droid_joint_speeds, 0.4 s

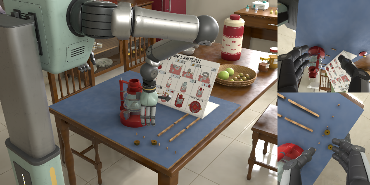R joints 81 42 -121 120 -60 -24 -47, 356 -198 137, 0 0 -100, -87 -50 0, 44, tips 0 -32 145, 23 30 146, 0 30 147, -23 30 146. L joints 101 75 -121 123 -50 0 -25, 428 272 265, 13 -36 -93, 94 35 0, 78, tips 0 48 145, 23 -47 147, 0 -47 147, -23 -46 147. Torso joints 889. Base. Camera -575 -951 863, 68 59 -44, 65 -76 -3

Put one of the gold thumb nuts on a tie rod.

[-0.31, 0.11, -0.02, -0.29, 0.30, -0.11, 0.16, 0.65, 0.000, 0.000, 0.000, 0.000, 0.000, 0.000, 0.000, 0.000, 0.000, 0.000, 0.000, 0.000, 0.00, 0.00, 0.00, 0.00, 0.00, 0.00, 0.00, 0.38, 0.000, 0.000, 0.000, 0.000, 0.000, 0.000, 0.000, 0.000, 0.000, 0.000, 0.000, 0.000, 0.000, 0.000, 0.000, 0.000]
